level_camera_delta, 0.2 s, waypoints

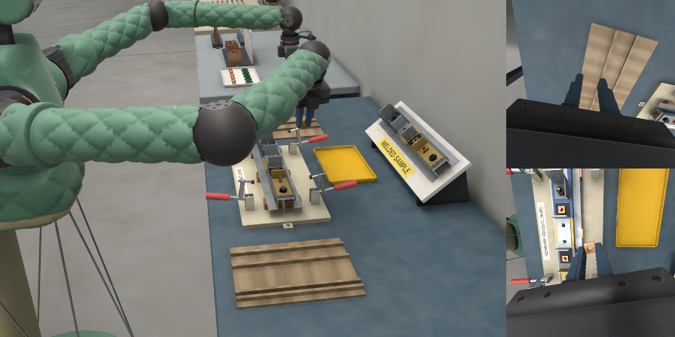R 119 550 1440, -9 95 31, 95 -1 31, 17. L 117 576 1988, 0 100 -1, 11 -1 -99, 26. Base. Camera 748, -2 43 90, 100 4 0

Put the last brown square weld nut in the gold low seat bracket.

R472502451500506501483 L500500500 B500500500
